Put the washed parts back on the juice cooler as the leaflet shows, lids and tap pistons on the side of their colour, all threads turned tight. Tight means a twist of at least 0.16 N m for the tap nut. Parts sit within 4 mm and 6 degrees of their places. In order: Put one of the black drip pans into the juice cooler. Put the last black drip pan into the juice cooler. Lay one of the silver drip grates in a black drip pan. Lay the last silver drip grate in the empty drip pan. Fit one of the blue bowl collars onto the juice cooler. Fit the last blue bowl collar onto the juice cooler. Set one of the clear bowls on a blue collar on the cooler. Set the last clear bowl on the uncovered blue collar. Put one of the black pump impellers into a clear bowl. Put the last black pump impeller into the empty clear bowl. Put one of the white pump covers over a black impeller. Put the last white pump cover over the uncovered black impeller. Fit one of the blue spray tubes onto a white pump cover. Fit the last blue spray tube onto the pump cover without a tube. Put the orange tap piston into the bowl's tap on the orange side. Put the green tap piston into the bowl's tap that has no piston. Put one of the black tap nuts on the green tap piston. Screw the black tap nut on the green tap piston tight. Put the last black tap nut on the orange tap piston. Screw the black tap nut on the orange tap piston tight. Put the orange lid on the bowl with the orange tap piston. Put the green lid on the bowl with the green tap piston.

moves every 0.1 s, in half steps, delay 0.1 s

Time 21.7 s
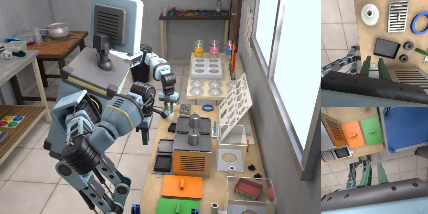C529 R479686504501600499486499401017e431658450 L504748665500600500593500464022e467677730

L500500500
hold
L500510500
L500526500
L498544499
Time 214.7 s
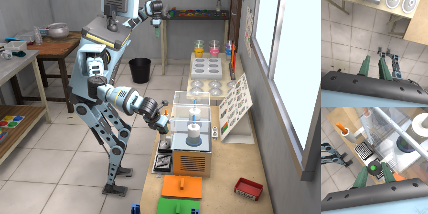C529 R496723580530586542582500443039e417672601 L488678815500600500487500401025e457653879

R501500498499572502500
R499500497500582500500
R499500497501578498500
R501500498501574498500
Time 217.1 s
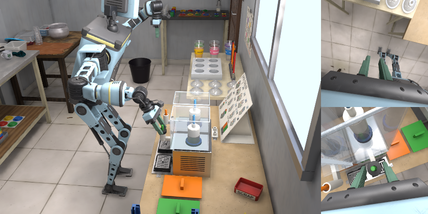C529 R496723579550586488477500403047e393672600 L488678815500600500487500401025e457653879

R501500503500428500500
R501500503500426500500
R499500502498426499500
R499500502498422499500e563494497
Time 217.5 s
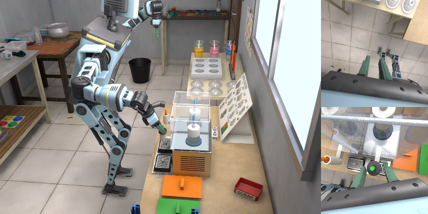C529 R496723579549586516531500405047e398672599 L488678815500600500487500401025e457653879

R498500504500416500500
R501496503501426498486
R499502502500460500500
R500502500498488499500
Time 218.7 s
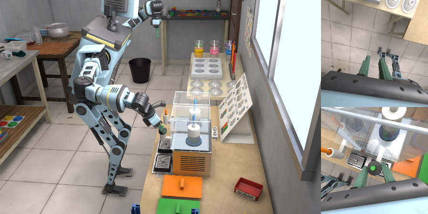C529 R496722580548586517533500406038e399672599 L488678815500600500487500401025e457653879

R501502498501570498500
R501502498501570498500
R498502499500572500500
R500502500500572500500
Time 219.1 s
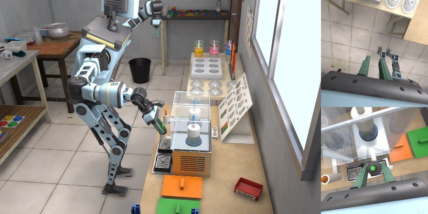C529 R496722579551586489479500402038e393672600 L488678815500600500487500401025e457653879

R501502498500572500500
R501502498502578501500
R501502498502586501500
R500502500500588500510e570494500
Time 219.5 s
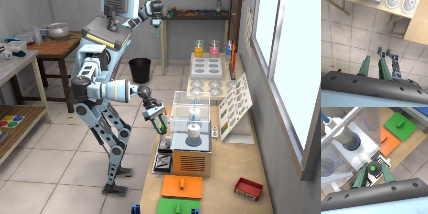C529 R496722579537586464430501429038e399672599 L488678815500600500487500401025e457653879

R500502500500558500509
R501502498500522500500
R498502499
R500498500500496500500
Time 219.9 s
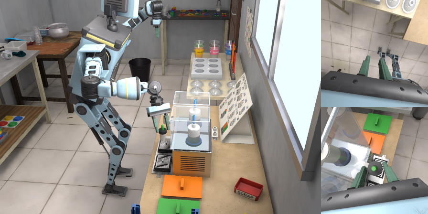C529 R496723579519586452406501465047e409671600 L488678815500600500487500401025e457653879

R502500501500464500500
R501500503500426500500
R499500502500414500500
R500500500501420498500
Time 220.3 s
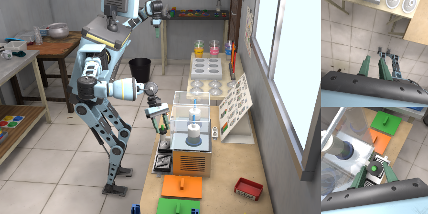C529 R496723579531586459420501440047e402671599 L488678815500600500487500401025e457653879

R502500501500424500500e462506503
R502498501500426500500
R502498501500428500500
R500498500500428500500
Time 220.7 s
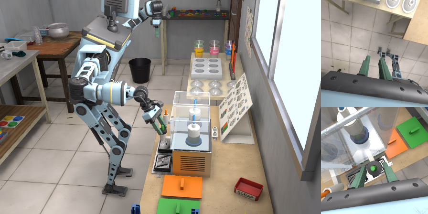C529 R496723579549586483467500406047e393672600 L488678815500600500487500401025e457654879

R499502502500428500500
R501502503500428500500
R500500504500426500500
R500500504498424499500e551496498
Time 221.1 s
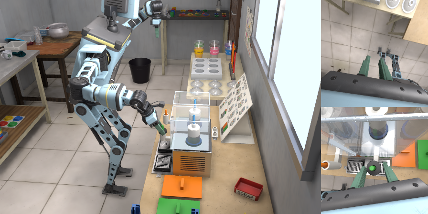C529 R496723579550586511520500402047e396672599 L488677815500600500487500401025e457654879

R499500502498420499500
R499500502500416500500e587490506
R499504502500432500486
R501494498498468499500
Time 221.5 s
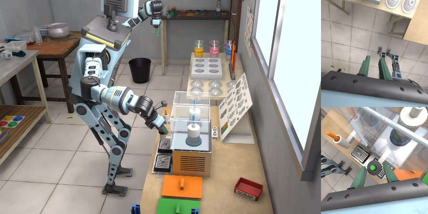C529 R496724580535586538573500431047e411671600 L488678815500600500487500401025e457653879

R498500499498492499500
hold
R498500499500520500500
R501502498499556502500
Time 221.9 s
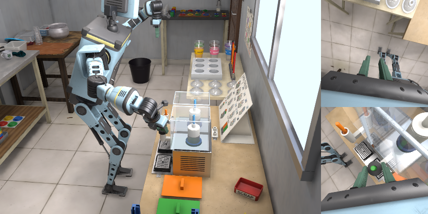C529 R496723580530586542582499443038e416671601 L488677815500600500487500401025e457653879

R499502497499580502500
R499502497500582500500
R501500498500576500500
R501500498500574500500
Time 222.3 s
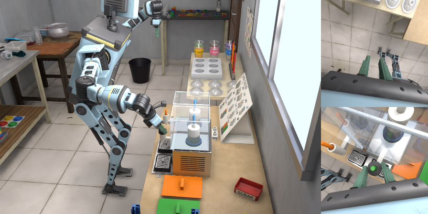C529 R496723580546586522543499410038e401672599 L488678815500600500487500401025e457653879

R501500498500572500500
R501500498500570500500
R498500499500570500500
R498500499500572500500
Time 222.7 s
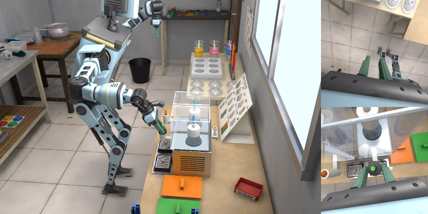C529 R496723579551586495490500401038e393672600 L488678815500600500487500401025e457653879

R501500498500574500500
R501500498501574498500
R501500498501578498500
R499502497500588500500
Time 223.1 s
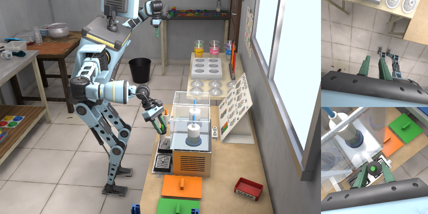C529 R496723579541586469439501421038e397672599 L488678815500600500487500401025e457653879

R500500500500584500500e568492499
R500500500501552498500
hold
hold
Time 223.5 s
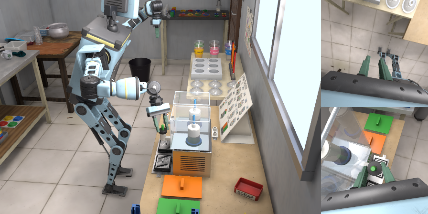C529 R496723579520586452407501464038e408671600 L488678815500600500487500401025e457653879

hold
hold
R500500500500500500510
R500500500500500500509
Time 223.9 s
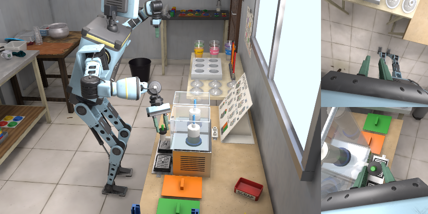C529 R496723579519586452406501465038e409671600 L488678815500600500487500401025e457653879

hold
hold
hold
R500500500502476501500
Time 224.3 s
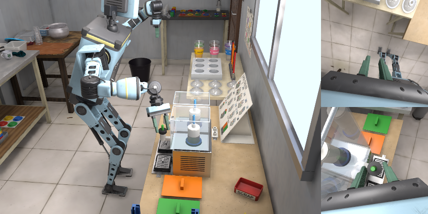C529 R496723579519586452406501465047e409671600 L488678815500600500487500401025e457653879

R502502501502438501500
R500502500500416500500
R500500500501416498500
R501498503501422498500
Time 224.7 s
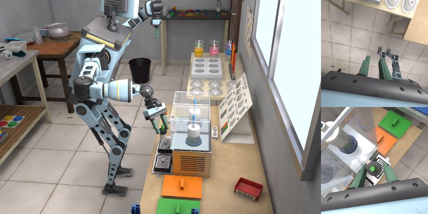C529 R496723579538586466433501426047e400672599 L488677815500600500487500401025e457653879

R501500503498424499500
R502500501498428499500
R500500500500430500500
R500500500500430500500
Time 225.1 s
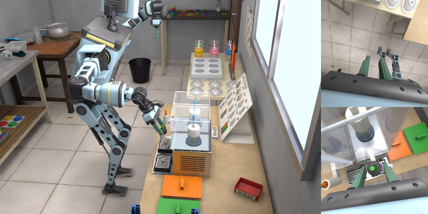C529 R496723579551586491482500402047e393672600 L488678815500600500487500401025e457653879

R501500503500428500500
R501500503500426500500
R501500503498430499460
R499500502498454499460
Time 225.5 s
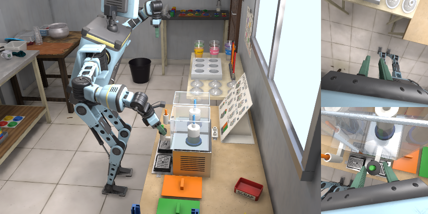C529 R496723579548586519536500407046e398672599 L488678815500600500487500401025e457653879

R499500502500484500461
R499500502500498500500
R499500502500504500500
R500500500500528500500
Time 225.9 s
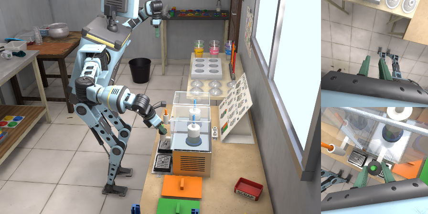C529 R496723580546586525548500412038e402672599 L488678815500600500487500401025e457653879

R501500498499556502500
R499500497500568500500
R499500497500570500500
R501500498500570500500e482506501
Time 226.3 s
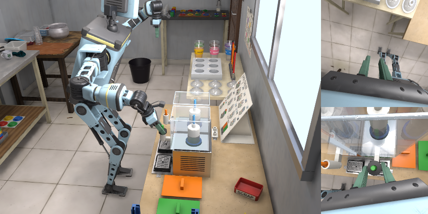C529 R496723579552586504508500400038e395672599 L488678815500600500487500401025e457653879

R501500498500570500500
R501500498500572500500
R499500497500570500500
R499500497500546500500
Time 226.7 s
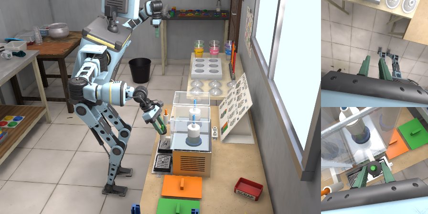C529 R497723579547585479459500409039e393672600 L488677815500600500487500401025e457654879

hold
hold
R499500497500506500500
hold
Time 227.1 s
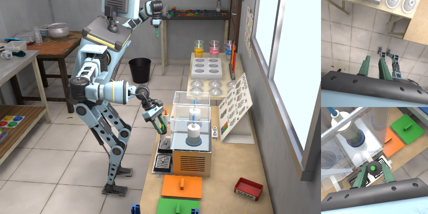C529 R496723579544585473447500415039e395672599 L488678815500600500487500401025e457654879

hold
R498500495502524501500
R495500491502540501500
R496500494500530500500
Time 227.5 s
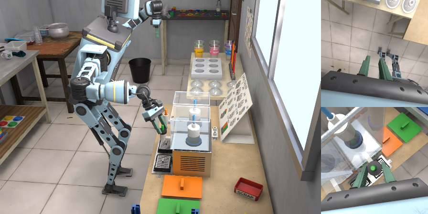C529 R496723579541586469439501421040e396672599 L488678815500600500487500401025e457654879

hold
hold
R498500499500504500515
hold
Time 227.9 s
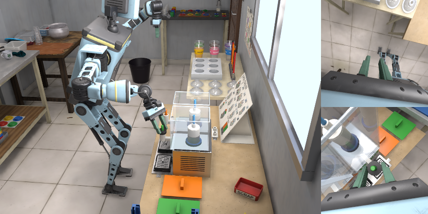C529 R496723578539586466432501426039e398673599 L488678815500600500487500401025e457654879

hold
R502500501
R501496503
R499476506
